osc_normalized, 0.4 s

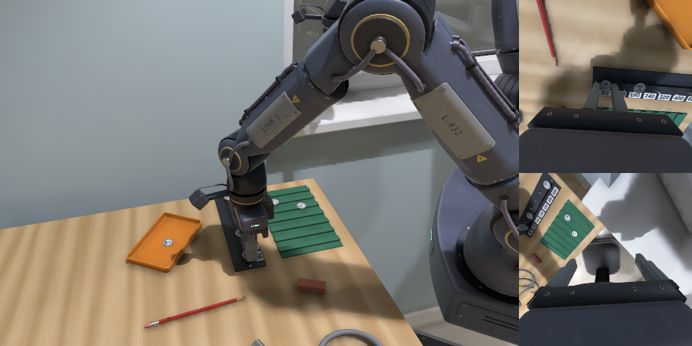R 438 -84 243, 0 0 -100, 0 -100 0, 110. L 490 235 27, 0 0 -100, 64 -77 0, 21. Camera 206 771 604, 36 -75 -55, -91 -42 -2

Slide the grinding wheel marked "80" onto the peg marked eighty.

[0.000, 0.000, 0.000, 0.000, 0.000, 0.000, -1.00, 0.000, 0.000, -0.006, 0.000, 0.000, 0.000, 0.34]
